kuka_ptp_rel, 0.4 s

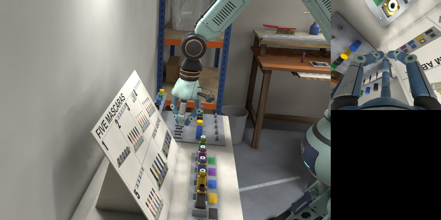R joints -4 28 107 0 34 -20, 480 34 100, 7 1 -100, 91 40 6, 11, tips 0 -14 146, 12 6 146, -11 6 146. Torso joints 280. Base. Camera 430 977 559, 10 -91 -41, -99 -13 4

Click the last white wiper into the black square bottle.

PTP_REL {A1 -13.08, A2 -1.33, A3 0.44, A4 -2.91, A5 1.61, A6 -0.52}
GRIP(7.7)
